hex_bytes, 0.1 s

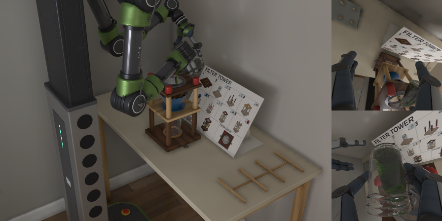R 107 803 1739, 27 76 59, 38 48 -79, 71, tips 0 -43 145, 12 44 146, -12 45 146. L 106 825 1918, 13 99 -11, 78 -17 -60, 126, tips 0 75 145, 12 -74 147, -12 -74 147. Base. Camera 1170, 0 52 86, 100 0 0

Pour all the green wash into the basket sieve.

7FD7F87F780882B7E88E1800800800800800800800800800800800800800800800000800800800800800800800800800800800800
